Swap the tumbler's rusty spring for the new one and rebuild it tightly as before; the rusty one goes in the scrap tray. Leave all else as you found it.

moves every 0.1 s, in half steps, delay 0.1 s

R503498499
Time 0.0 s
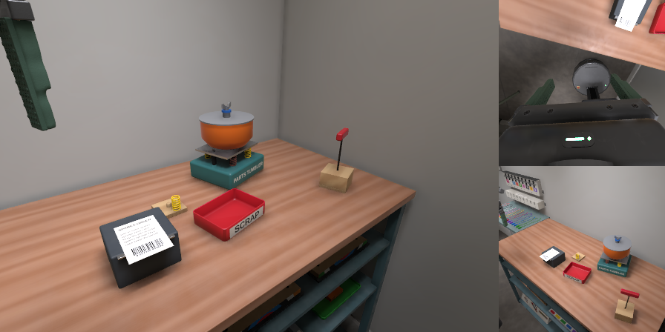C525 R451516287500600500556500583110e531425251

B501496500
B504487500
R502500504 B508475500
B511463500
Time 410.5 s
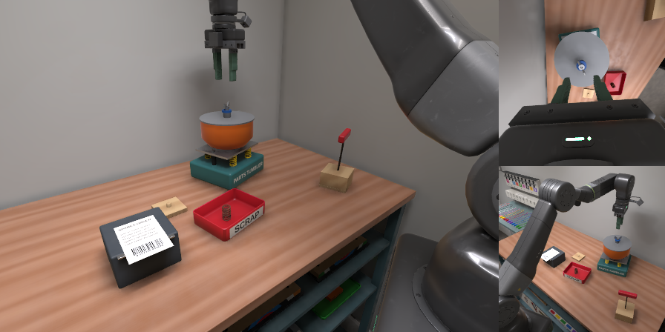C525 R482524451500600500580500439045e525459369

hold
hold
hold
hold
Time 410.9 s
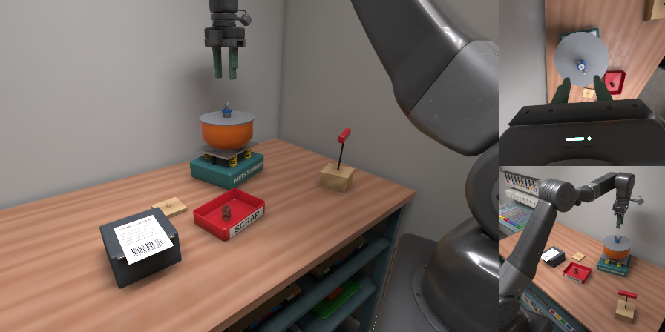C525 R482524451500600500580500439045e525459369

hold
hold
hold
hold
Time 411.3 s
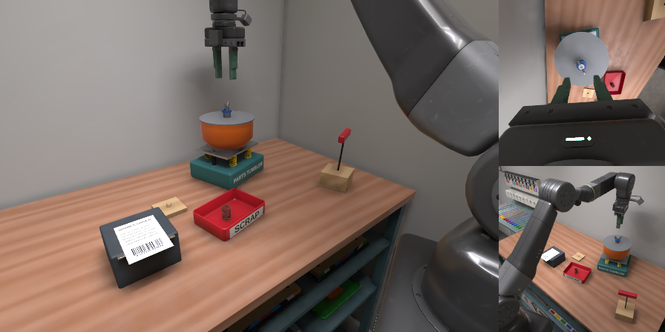C525 R482524451500600500580500439045e525459369

hold
hold
hold
hold
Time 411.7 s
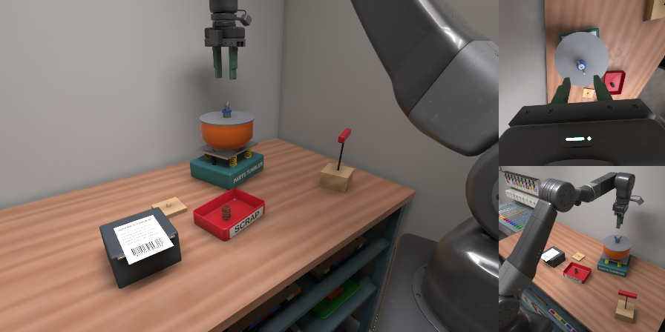C525 R482524451500600500580500439045e525459369

done
